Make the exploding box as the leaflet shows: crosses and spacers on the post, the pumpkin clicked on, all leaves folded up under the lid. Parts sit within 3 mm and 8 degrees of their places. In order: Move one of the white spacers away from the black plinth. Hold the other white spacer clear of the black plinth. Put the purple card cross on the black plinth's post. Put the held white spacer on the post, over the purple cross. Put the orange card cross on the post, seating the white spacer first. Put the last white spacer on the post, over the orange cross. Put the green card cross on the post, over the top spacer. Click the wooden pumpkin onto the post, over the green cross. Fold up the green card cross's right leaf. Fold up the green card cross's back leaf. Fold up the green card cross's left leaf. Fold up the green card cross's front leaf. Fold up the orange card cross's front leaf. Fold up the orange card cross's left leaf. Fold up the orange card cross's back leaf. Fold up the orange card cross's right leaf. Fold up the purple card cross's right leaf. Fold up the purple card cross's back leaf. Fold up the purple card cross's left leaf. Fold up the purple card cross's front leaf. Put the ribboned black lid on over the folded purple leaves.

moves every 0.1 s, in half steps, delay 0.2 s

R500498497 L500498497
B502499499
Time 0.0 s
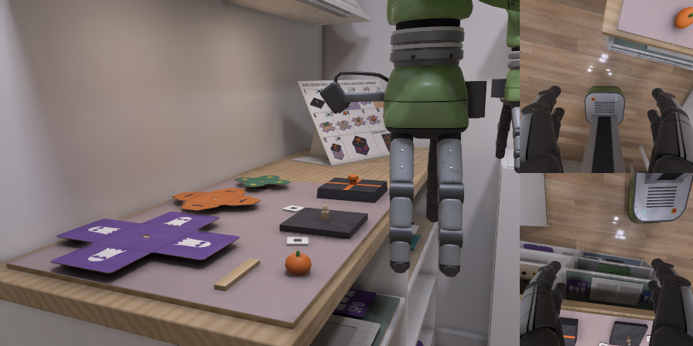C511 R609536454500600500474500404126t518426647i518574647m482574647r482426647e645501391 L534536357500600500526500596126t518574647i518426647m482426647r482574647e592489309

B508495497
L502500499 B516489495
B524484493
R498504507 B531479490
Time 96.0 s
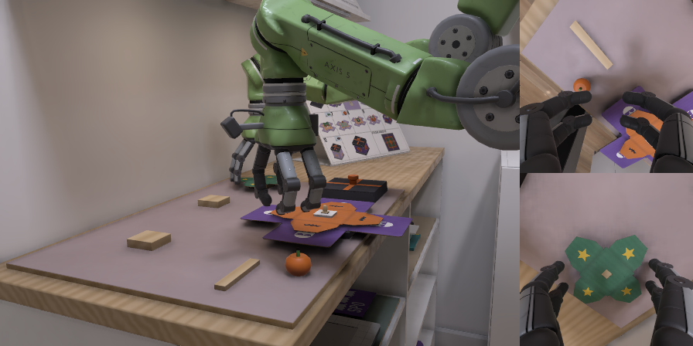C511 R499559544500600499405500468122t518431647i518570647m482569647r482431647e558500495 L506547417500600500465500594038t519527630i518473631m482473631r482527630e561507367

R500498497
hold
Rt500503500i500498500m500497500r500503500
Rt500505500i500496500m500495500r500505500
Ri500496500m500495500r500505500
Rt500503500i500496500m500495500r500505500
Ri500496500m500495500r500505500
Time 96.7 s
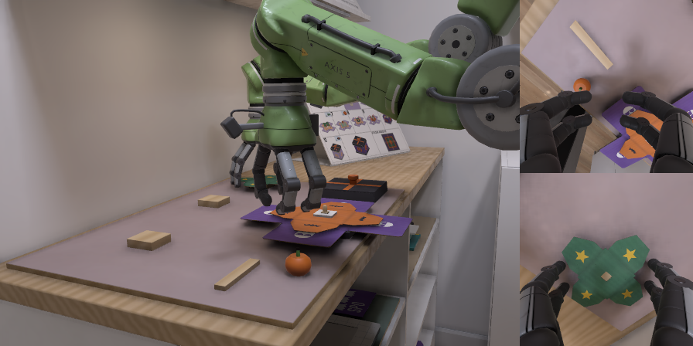C511 R499560544500600500405500468115t518435647i518566647m482565647r482435647e558501495 L506547417500600500465500594038t519527630i518473631m482473631r482527630e561507367

Rt500502500i500496500m500495500r500505500
Ri500496500m500495500r500505500
Rt500503500i500496500m500501500r500499500
Rt500499500i500499500m500498501r500502501
Rt500501500i500499500m500496501r500504501
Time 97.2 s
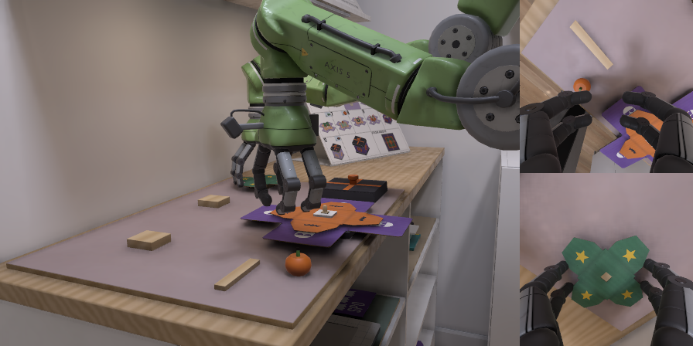C511 R499560544500600500405500468107t518438647i518561647m482560646r482440646e558501495 L506547417500600500465500594038t519527630i518473631m482473631r482527630e561507367

hold
Rt500501500m500497500
hold
hold
R502488499
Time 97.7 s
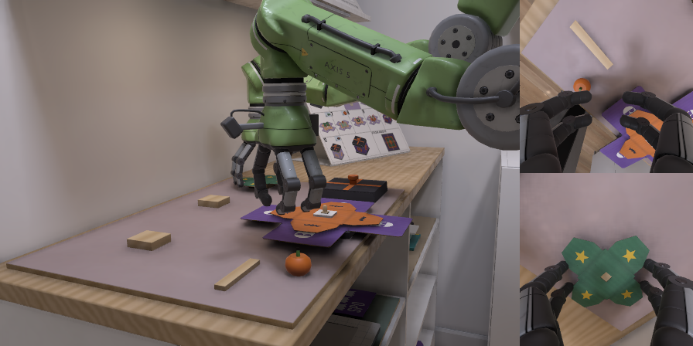C511 R499560544500600500405500468107t518438647i518561647m482560647r482440647e558501495 L506547417500600500465500594038t519527630i518473631m482473631r482527630e561507367

R502478499
R502466499
R503456498
R503456498
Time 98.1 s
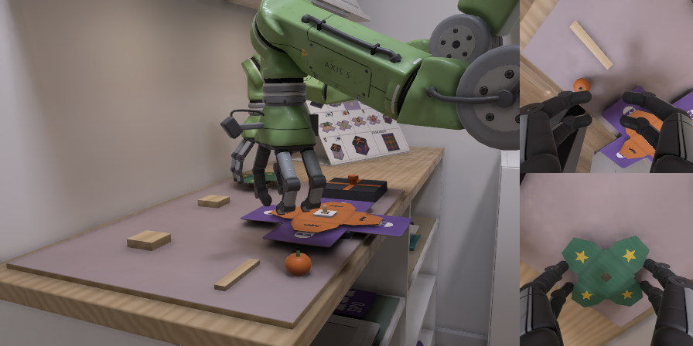C511 R499558544500600500405500468107t518438647i518561647m482560646r482440647e558501495 L506547417500600500465500594038t519527630i518473631m482473631r482527630e561507367

R502464499r500503500
R502480499
hold
R500498497i500498501
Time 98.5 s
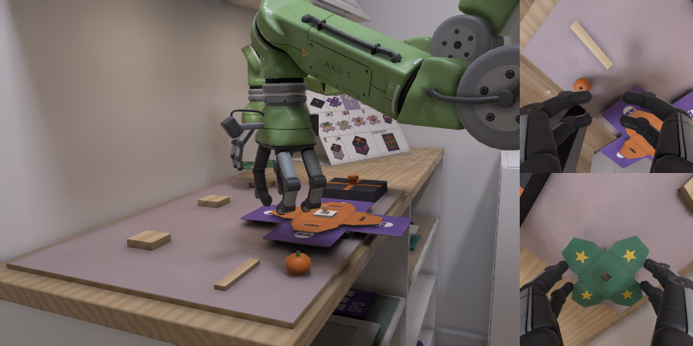C511 R499550544500600500405500468107t518438647i518561647m482560646r482440647e558498495 L506547417500600500465500594038t519527630i518473631m482473631r482527630e561507367

hold
R504498495
R508498481
R512498463
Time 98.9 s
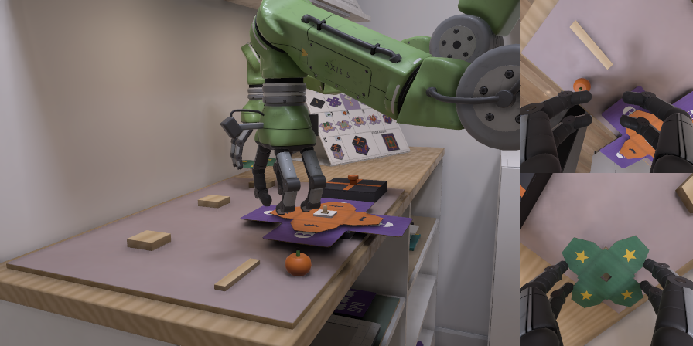C511 R499549544500600500405500468107t518438647i518561647m482560646r482440646e558497495 L506547417500600500465500594038t519527630i518473631m482473631r482527630e561507367

R521500434502500499500
R529502406
R536502382
R541502369
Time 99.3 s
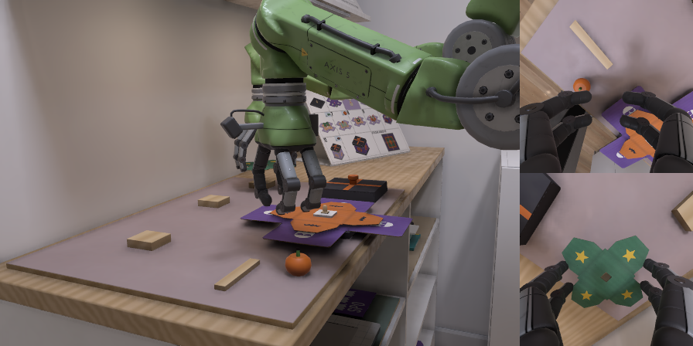C511 R502550534500600500405500468107t518438647i518561647m482560646r482439646e561501490 L506547417500600500465500594038t519527630i518473631m482473631r482527630e561507367

R543504365 L502498499
R545504363
R543504365
R542504363
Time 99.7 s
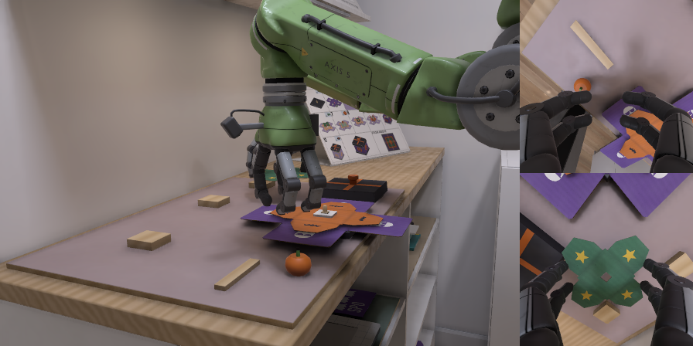C511 R510550507499600501405500468107t518438647i518561647m482560646r482439646e574510473 L506547417500600500465500594038t519527630i518473631m482473631r482527630e561507367

R542506363
R543506365
R540504377
R535502393
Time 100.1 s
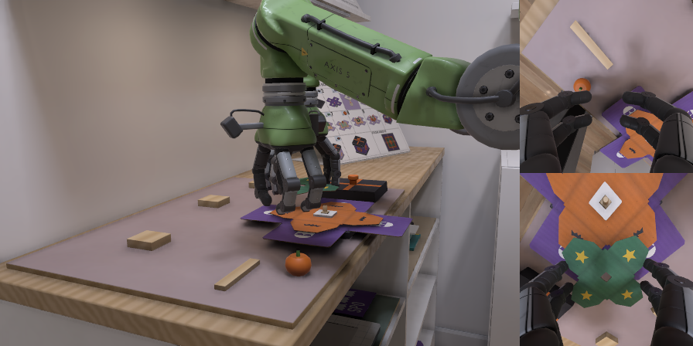C511 R519551479500600501405500468107t518438647i518561647m482560646r482439646e588514461 L506547417500600500465500594038t519527630i518473631m482473631r482527630e561507368

R525502421
R516504448
R508508474
R504510492i500499500
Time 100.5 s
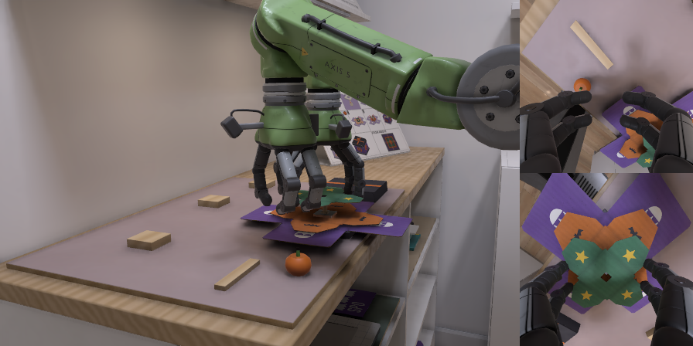C511 R525551459500600501405500468107t518438647i518561647m482560646r482439646e597516456 L506547417500600500465500594038t519527630i518473631m482473631r482527630e561507368

R502510499
R502508499
hold
hold
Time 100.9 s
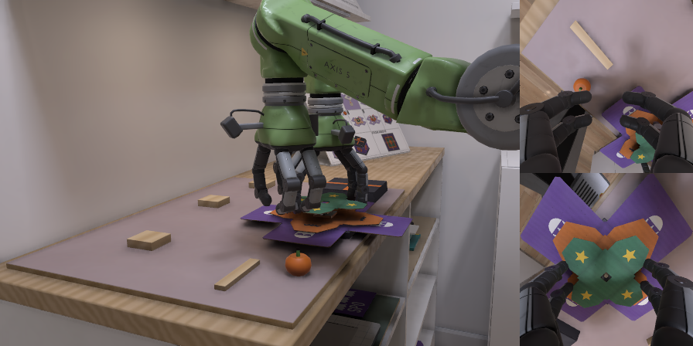C511 R526553457501600500405501468107t518438647i518561647m482560646r482440646e598517455 L506547417500600500465500594038t519527630i518473631m482473631r482527630e561507368

R503500500
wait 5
R503500500
hold
hold
hold
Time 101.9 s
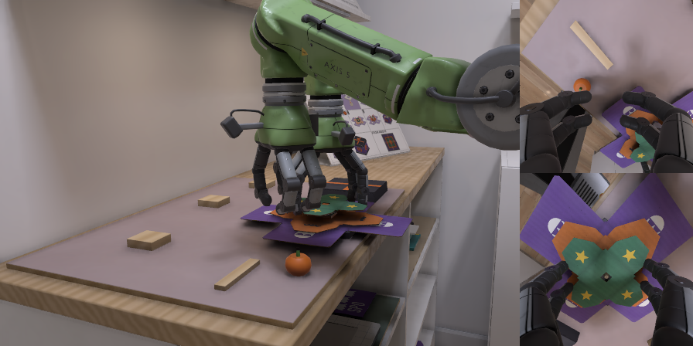C511 R526554457501600500405501468107t518438647i518561647m482560646r482440646e598518455 L506547417500600500465500594038t519527630i518473631m482473631r482527630e561507368

R502502499
R503506500501500502500
R502508499504500502500
R502508499507500502500e509504498
R502508499507500502500e509500498
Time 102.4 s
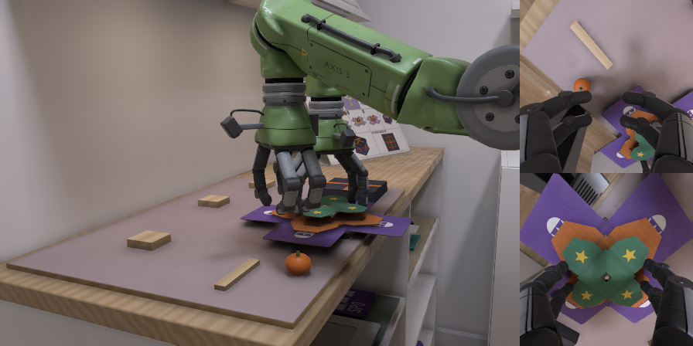C511 R526555457500600501405500468107t518438647i518561647m482560646r482440646e598518455 L506547417500600500465500594038t519527630i518473631m482473631r482527630e561507368

R503508498504500502500e509500498
R503508498e507500500
R502506499501500502500e504500499
R501502502e503500500
